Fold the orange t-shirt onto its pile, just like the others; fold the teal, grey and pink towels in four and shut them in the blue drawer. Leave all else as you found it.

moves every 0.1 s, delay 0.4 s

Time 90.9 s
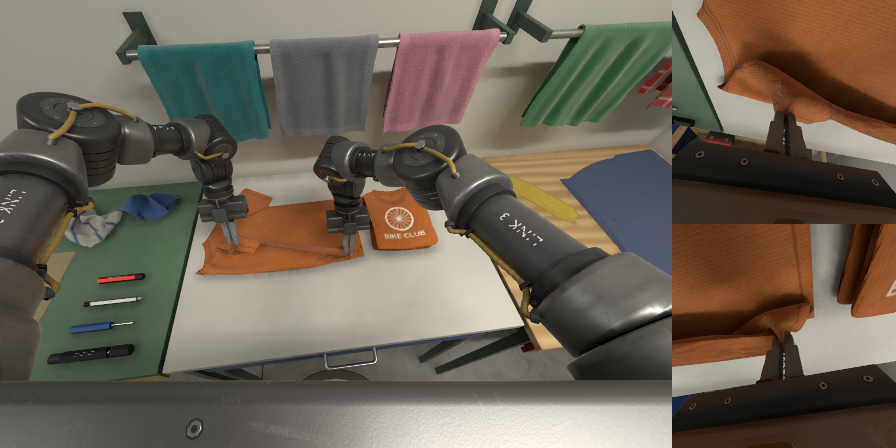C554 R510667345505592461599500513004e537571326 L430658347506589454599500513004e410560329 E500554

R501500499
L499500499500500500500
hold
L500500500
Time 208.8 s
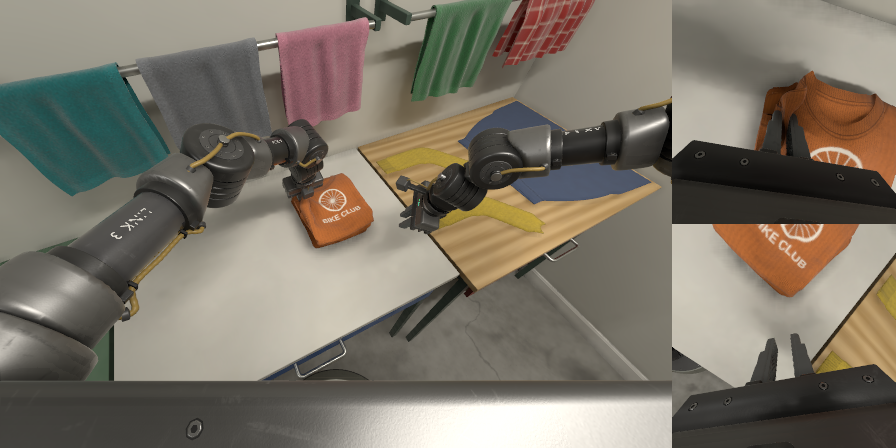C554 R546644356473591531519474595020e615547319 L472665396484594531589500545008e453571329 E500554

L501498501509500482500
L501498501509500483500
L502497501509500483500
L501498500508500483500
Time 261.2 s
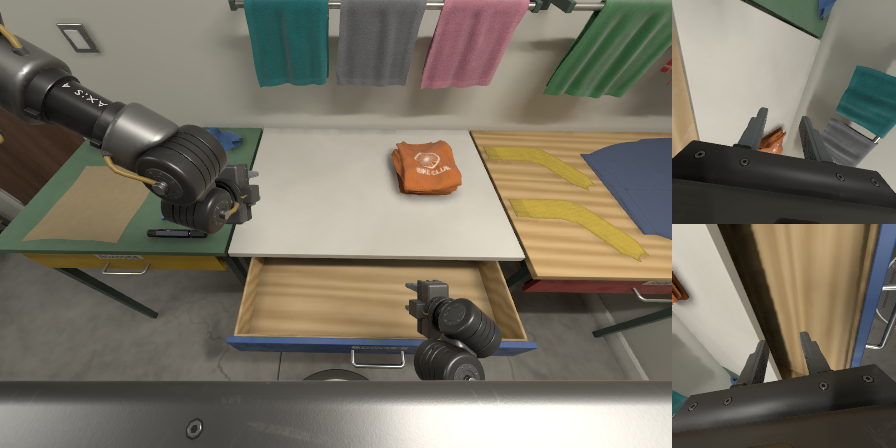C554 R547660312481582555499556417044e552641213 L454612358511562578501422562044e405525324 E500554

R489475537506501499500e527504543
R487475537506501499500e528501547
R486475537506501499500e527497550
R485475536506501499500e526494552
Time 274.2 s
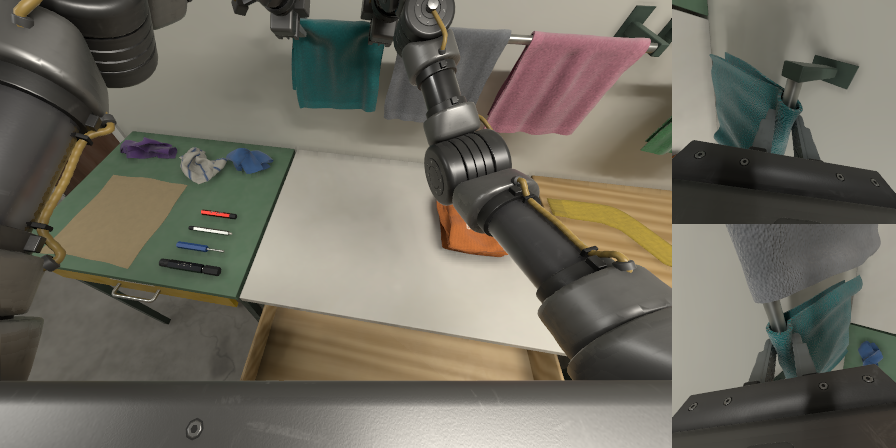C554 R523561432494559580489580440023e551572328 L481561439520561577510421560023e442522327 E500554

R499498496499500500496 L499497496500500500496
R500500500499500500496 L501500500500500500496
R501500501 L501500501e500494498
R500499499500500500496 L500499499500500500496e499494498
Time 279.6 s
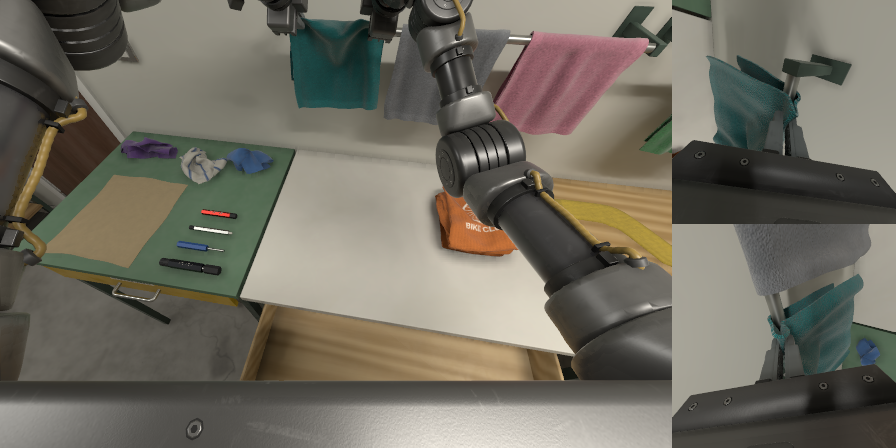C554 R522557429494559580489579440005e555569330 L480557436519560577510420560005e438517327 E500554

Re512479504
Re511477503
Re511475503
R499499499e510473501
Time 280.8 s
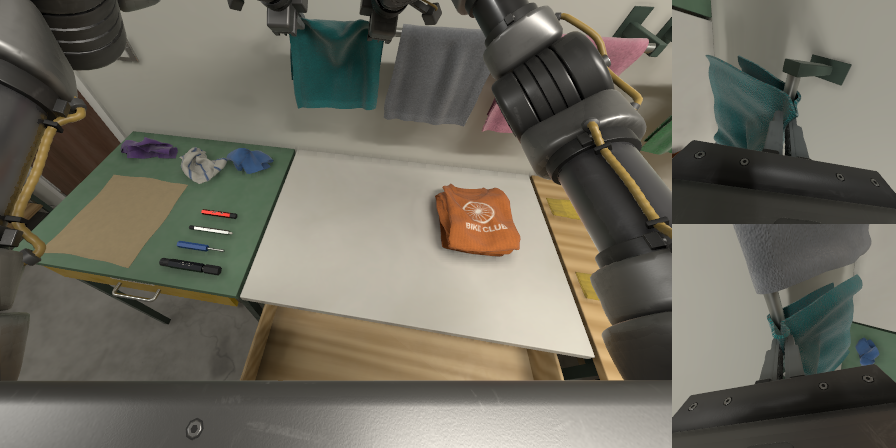C554 R522557428493559580490580440005e567545333 L480557436519560577510420560005e437517327 E500554

R500499499e500477496
R499491493e502479495 L499491493
R498480485e505479494 L497479485
R497472477e506478494 L496471477
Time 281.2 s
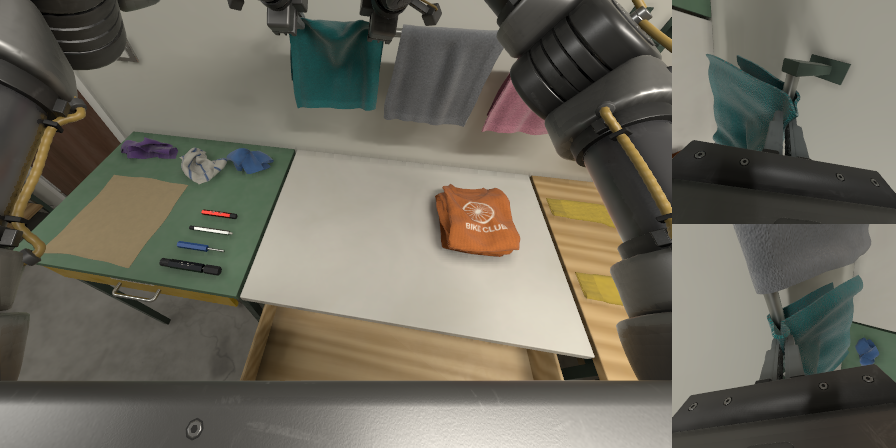C554 R522558428493559580490580440005e569535331 L480558436519560577510420560005e437517327 E500554

R496470474 L497471474
R496474474 L496475473
R496478475 L496478475
R496482475499500500500e504477491 L496482474499500500500
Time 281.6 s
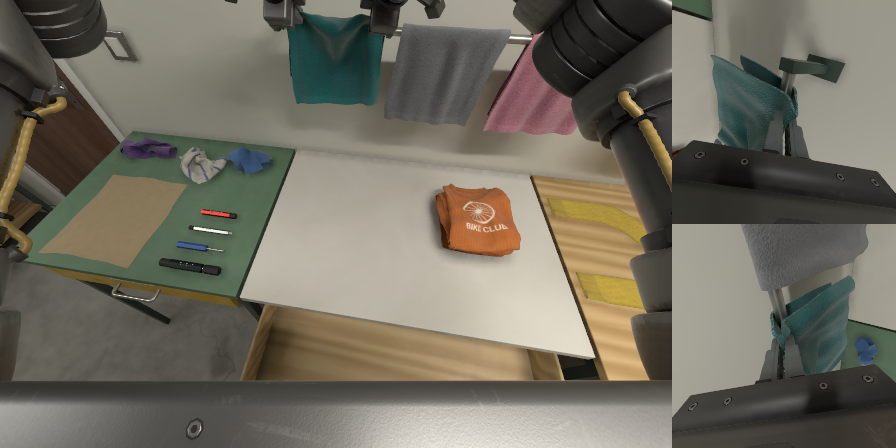C554 R522553425493559580490580440005e570527329 L480553432519560577510420560005e435514325 E500554

R495484473498500500500e503475490 L496484472498500500500
R496484469497500500500e503477490 L496484468497500500500
R496485466497500500500e503483492 L496484465497500501500
R497486466497500500500e504479490 L496486465497500501500
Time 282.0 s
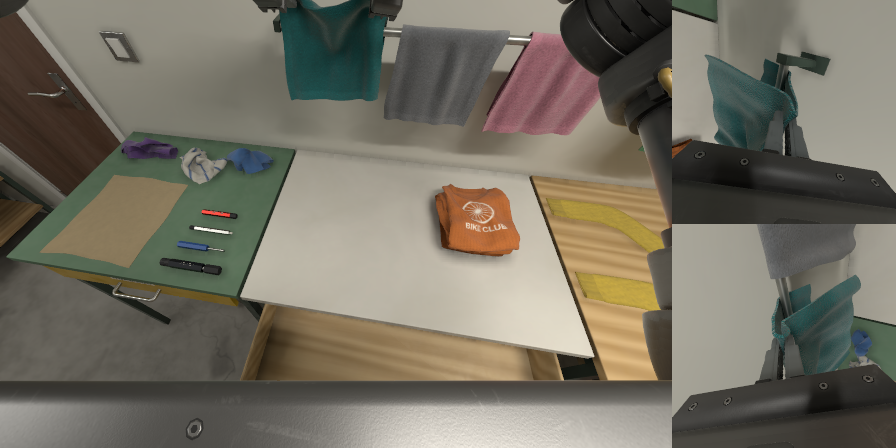C554 R520543415493559580490580440005e573520327 L478543422519560578510420559005e427505321 E500554

R497488468497500500500e504475487 L497488467497500501500
R498491471497500501500e505473485 L498492472497500500500
R498496473497500501500e505476485 L499496476497500500500
R500501475496501501500e505481487 L501500480496501501500
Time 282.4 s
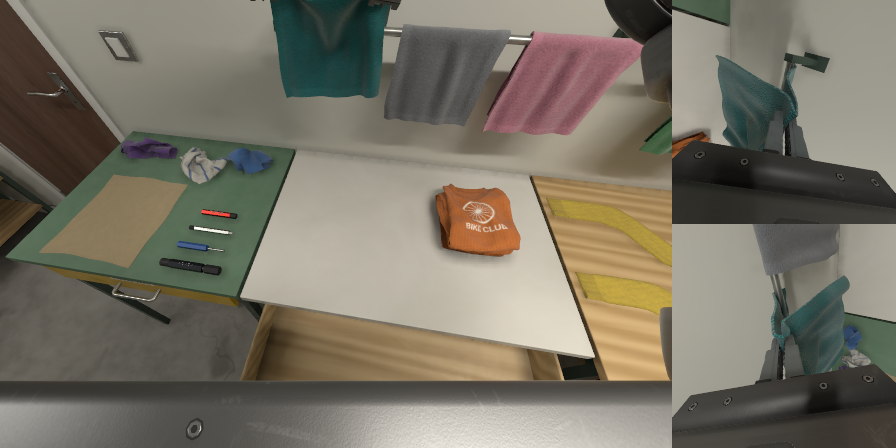C554 R519538405493561579489578438005e574511323 L477538411519562576511422562005e420498315 E500554

R502505477496502501500e505485490 L503505483496503501500
R504511479496503502500e507489492 L505512485496504501500
R506517479496503502500e510490492 L507518486496504501500
R507524479496502502500e511492492 L510523487496504502500
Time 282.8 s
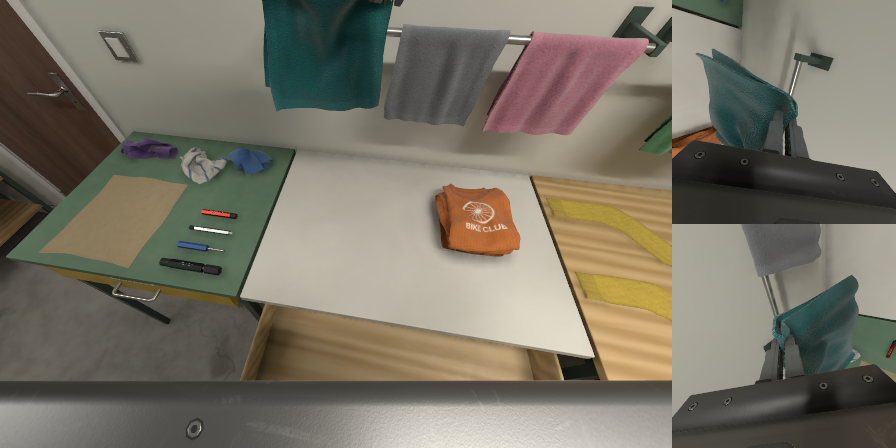C554 R518534391493564576488576436005e577502318 L476534399519565573511424565005e415493310 E500554

R509526480496502502500e512491490 L511526487496503502500
R511529481496503502500e511491490 L513529488496503502500
R512530483496503502500e509490490 L513531489496504501500
R512531487496503502500e508491491 L513531491496504501500
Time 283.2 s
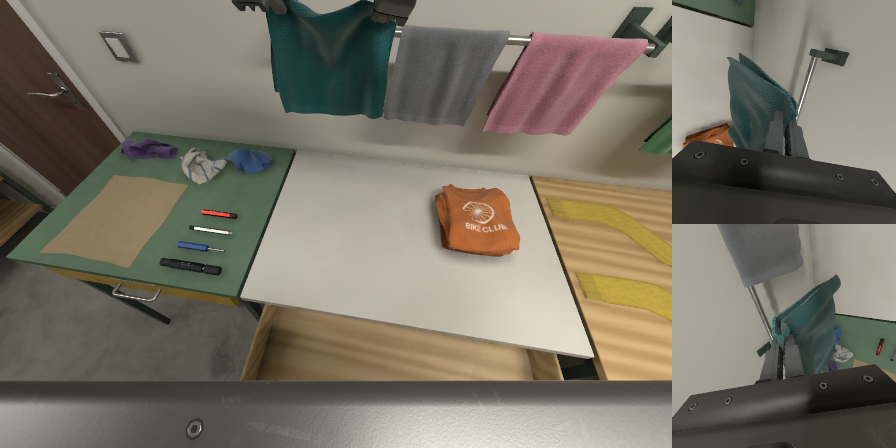C554 R519538384494567574485573433005e579497315 L477538393521569570515428567005e413492310 E500554

R512530491496503502500e508496495 L512531494496504501500
R511530494496503502500e508504501 L512529496496504502500
R511528496496502503500e510510506 L512528497496503502500
R511528498496502503500 L513528498496503502500
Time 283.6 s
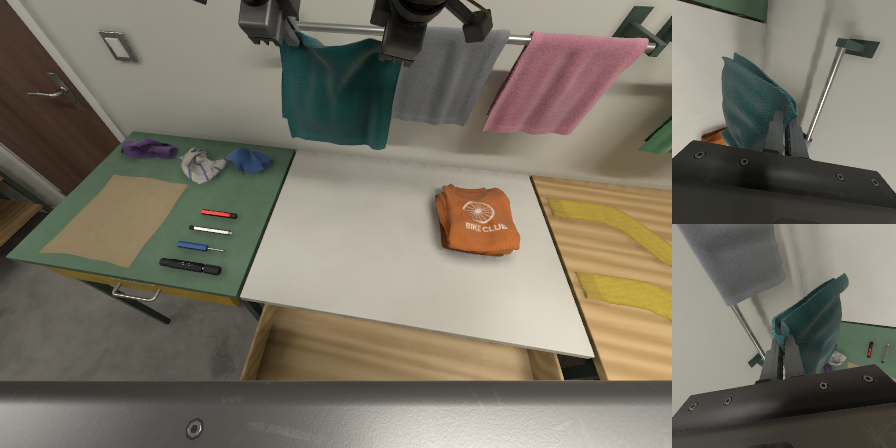C554 R523549376495570571480569430005e583493311 L482549389522573565520431570005e414495312 E500554

R512528498497502503500 L513528498497503502500
R512530497497503502500 L512529498497503502500
R511529497497503502500 L512529498497503501500
R510529498496502502500 L512530499497503501500
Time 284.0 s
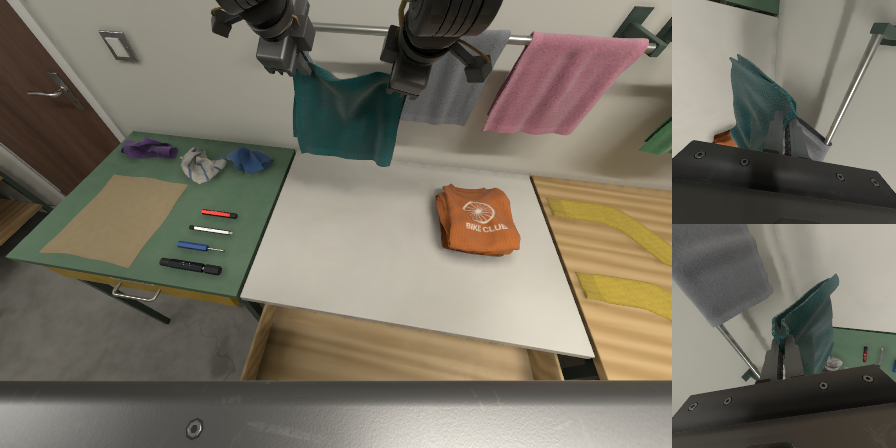C554 R528562373495574567475565428005e587494310 L488562386524577560525436573005e417500316 E500554

R510529498496502502500 L511530500497503502500e513514509
R511531498497502502500 L512531500496503502500e515514509
R512531498497503503500 L514530501496503502500e515516509
R512532498497503503500 L513532502497502502500e516519510
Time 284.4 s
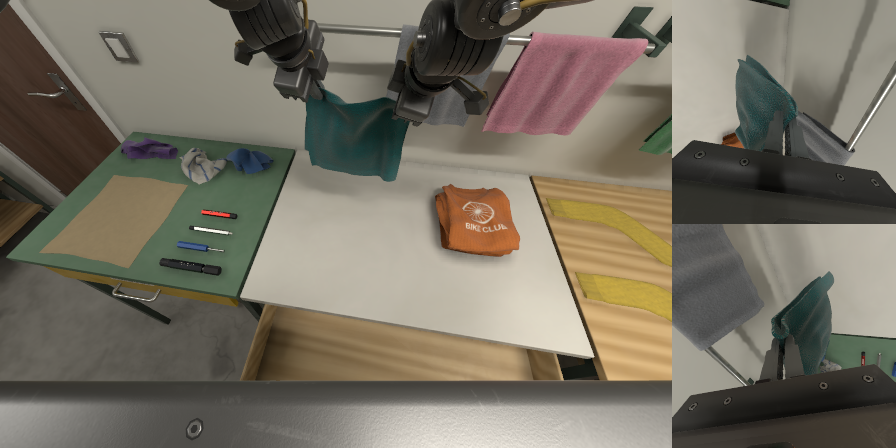C554 R532573373495576565471561426005e591500314 L492573386524579556529439574005e421506320 E500554

R512532499497503502500 L513532503497502502500e516519509
R512533499497502502500 L513533504497503501500e517520509
R511533499497502502500 L513533505497503501500
R512534499497502503500 L514534506497503502500
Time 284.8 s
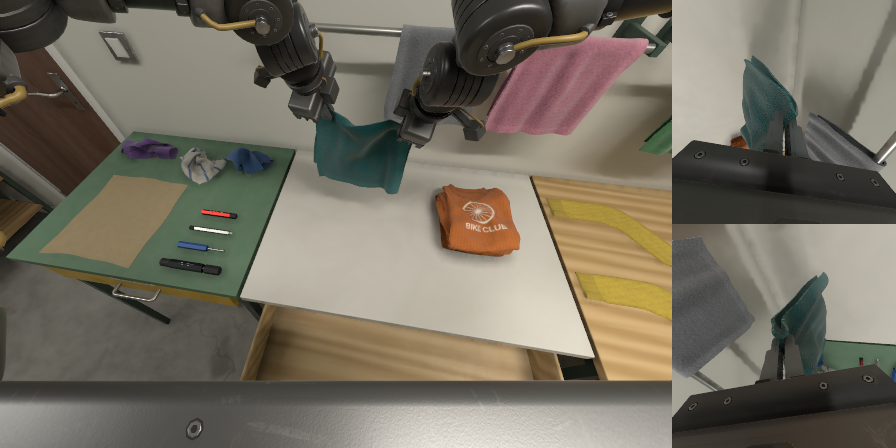C554 R537586372495579561467556424005e595508317 L497586386525583550533444576005e426512324 E500554

R512535499497502503500 L515534507497503502500
R513535500497503502500 L515535508497503502500
R512534500497503502500 L515535508497503501500
R507524500 L510525506498502501500
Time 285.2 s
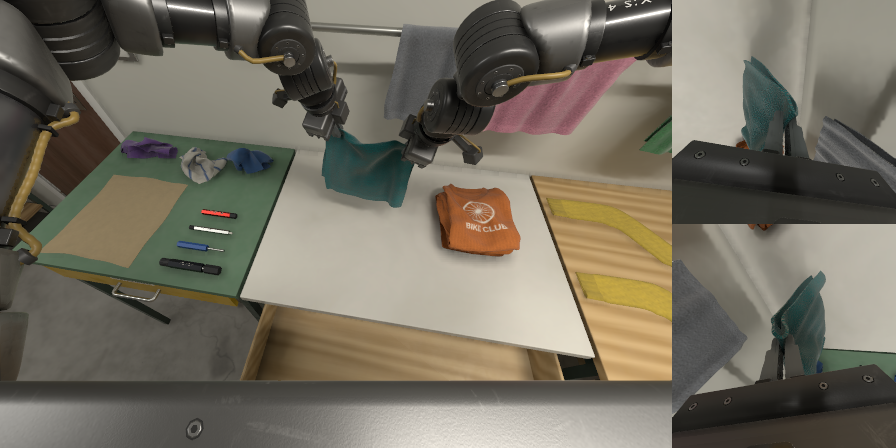C554 R541599372494581558463553423005e599516320 L503599388525585546537448577005e433520328 E500554

R503511500
L500500500
hold
hold
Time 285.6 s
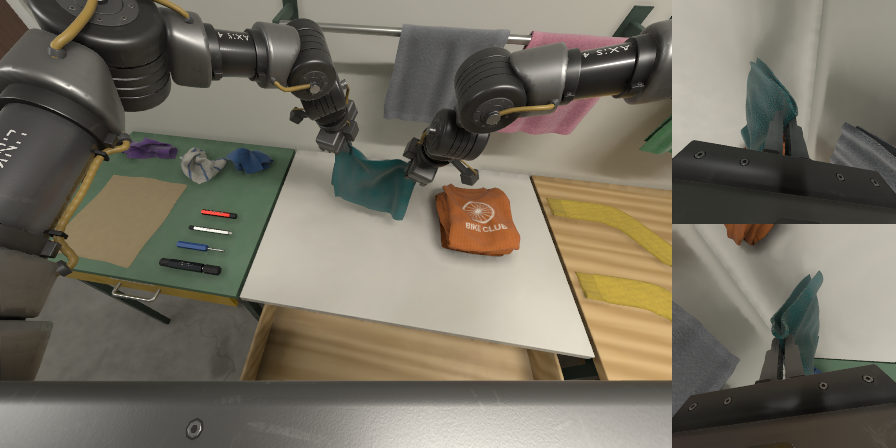C554 R546613372494583555459548423005e603527321 L508613391525588542541452577005e441530331 E500554

hold
hold
L501501501
hold
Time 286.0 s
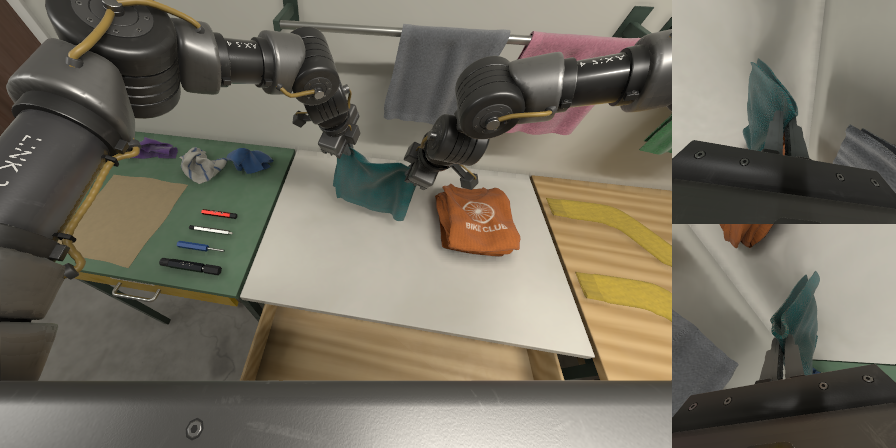C554 R547614372494583555459548423005e605529322 L509614392524588541541452577005e443533331 E500554

hold
hold
hold
hold
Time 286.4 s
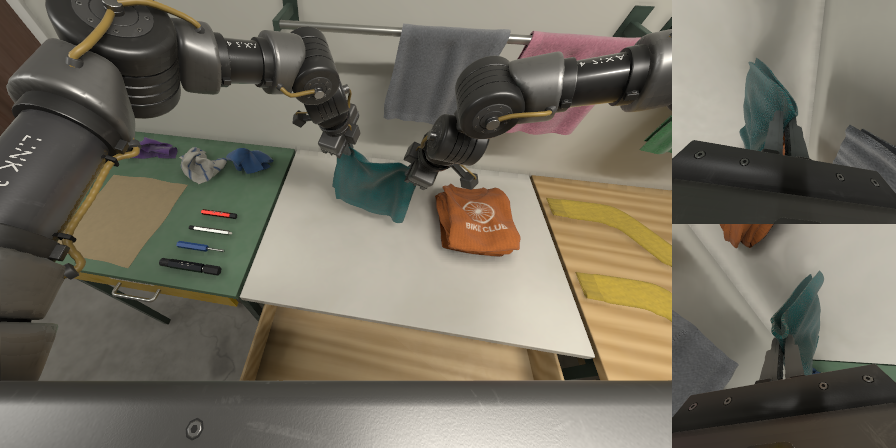C554 R547614372494583555459548423005e605529321 L509615392524588541541452577005e443533331 E500554

hold
hold
hold
hold
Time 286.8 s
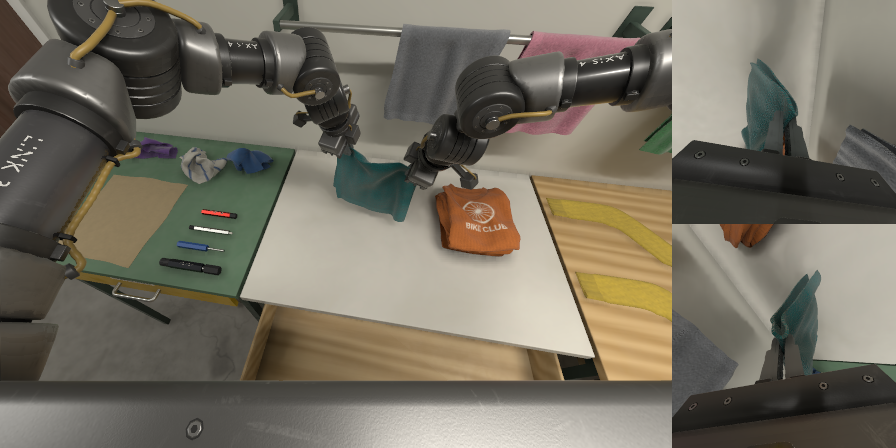C554 R547614372494583555459548423005e605529322 L509615392524588541541452577005e443533331 E500554

hold
hold
hold
hold
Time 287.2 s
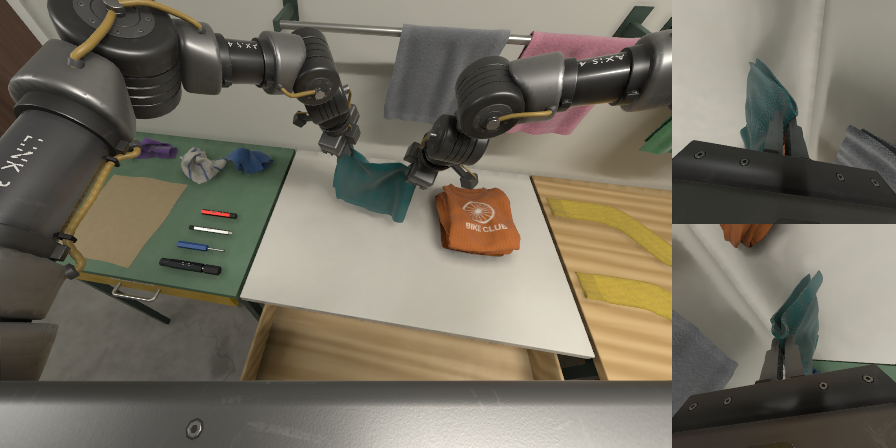C554 R547614372494583555459548423005e605529322 L509615392524588541541452577005e443533331 E500554

hold
hold
hold
hold
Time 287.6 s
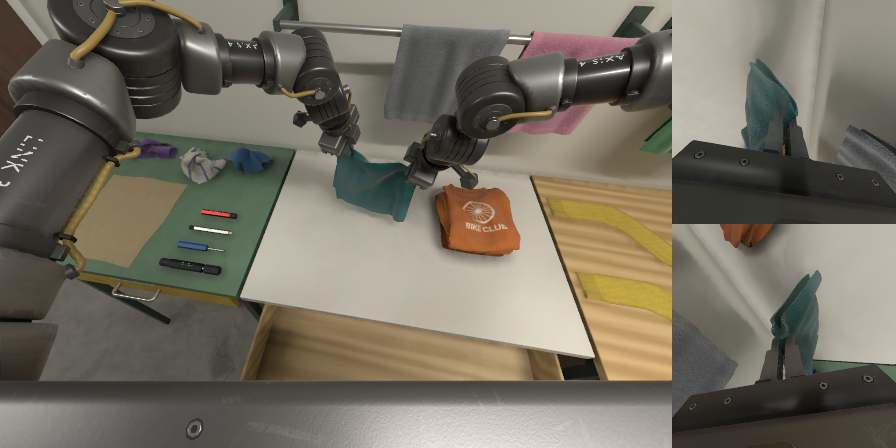C554 R547614372494583555459548423005e605529321 L509615392524588541541452577005e443533331 E500554

hold
hold
hold
hold
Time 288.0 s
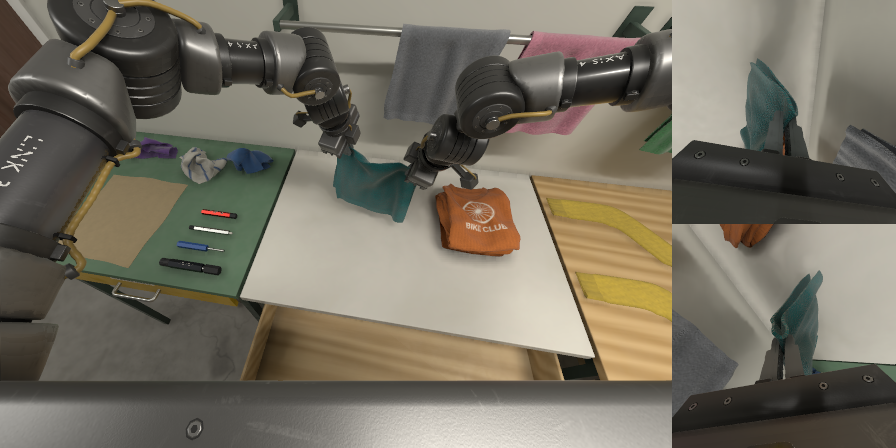C554 R547614372494583555459548423005e605529321 L509615392524588541541452577005e443533331 E500554

hold
hold
hold
hold
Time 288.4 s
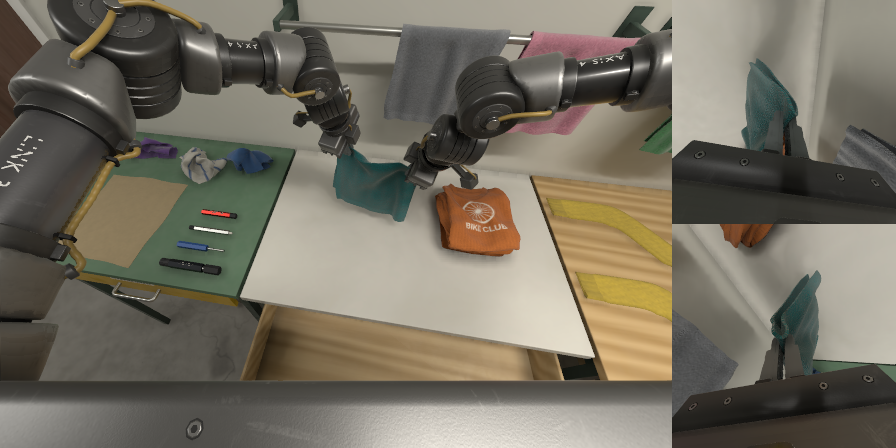C554 R547614372494583555459548423005e605529321 L509615392524588541541452577005e443533331 E500554

hold
hold
hold
hold
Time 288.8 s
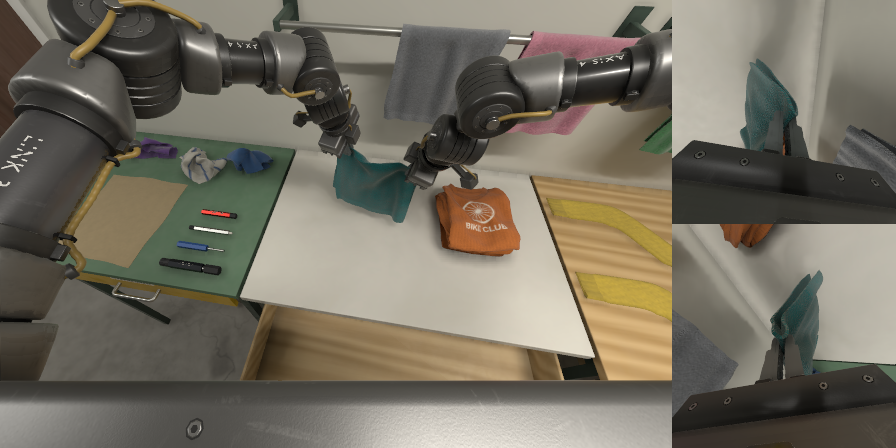C554 R547614372494583555459548423005e605529321 L509615392524588541541452577005e443533331 E500554

hold
hold
R501513499 L500512500
R502525499 L499525501
R502532499 L498532501e503519503
